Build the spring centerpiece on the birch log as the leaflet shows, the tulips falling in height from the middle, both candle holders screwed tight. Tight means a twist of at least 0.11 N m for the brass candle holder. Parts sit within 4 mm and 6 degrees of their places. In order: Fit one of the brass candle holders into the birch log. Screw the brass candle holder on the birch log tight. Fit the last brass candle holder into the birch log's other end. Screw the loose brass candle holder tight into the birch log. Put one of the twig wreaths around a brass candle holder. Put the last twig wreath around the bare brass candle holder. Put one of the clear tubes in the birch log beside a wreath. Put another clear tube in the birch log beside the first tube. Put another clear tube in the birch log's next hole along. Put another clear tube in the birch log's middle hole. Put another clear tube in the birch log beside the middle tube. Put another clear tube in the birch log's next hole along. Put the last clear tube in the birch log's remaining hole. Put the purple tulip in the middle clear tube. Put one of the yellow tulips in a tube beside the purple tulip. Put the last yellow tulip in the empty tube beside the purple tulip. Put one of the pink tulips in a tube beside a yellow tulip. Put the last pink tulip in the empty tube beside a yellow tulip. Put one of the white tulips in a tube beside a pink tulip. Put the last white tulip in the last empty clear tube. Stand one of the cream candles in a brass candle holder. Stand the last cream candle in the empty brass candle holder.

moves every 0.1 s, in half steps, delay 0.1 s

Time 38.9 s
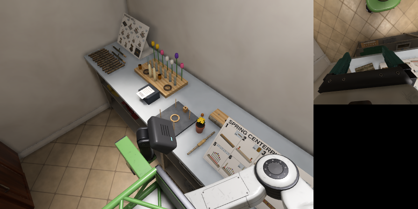C550 R558683212500600500438500578094e569637292

hold
R500496500
R500488500e500488500
R500474500e500474500
R500462500e500462500
R498454500e500456500
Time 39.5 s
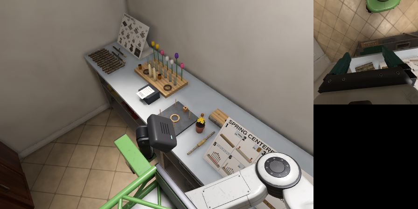C550 R558679212500600500438500578094e569634292

R498446500e498450500
R500450500e498454500
R500456500e500460500
R500460500e500462500
R500462500e500462500
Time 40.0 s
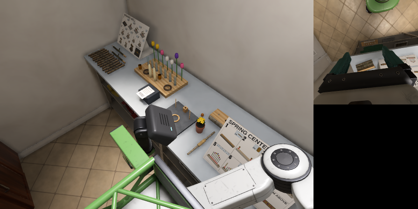C550 R558666212500600500438500578094e569622292

R500462500e500462500
R500462500e500462500
R500464500e500462500
R500462500e500462500
R500460500e500462500
